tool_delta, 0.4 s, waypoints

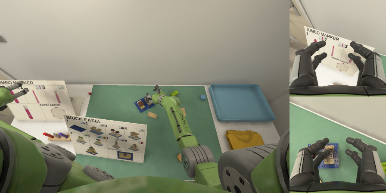R 51 800 479, -38 67 64, 86 1 51, 43, tips 18 -30 147, 18 29 146, -18 29 147, -18 -29 147. L -619 517 339, -28 57 77, 94 0 34, 62, tips 18 39 147, 18 -39 147, -18 -39 147, -18 39 147. Base. Head 0 60. Camera 872, 0 87 50, 100 0 0

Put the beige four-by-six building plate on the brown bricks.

R498480463500500498501t500500500i500500500m500500500r500500500 L500500500500500500501t500500500i500500500m500500500r500500500 B500500500
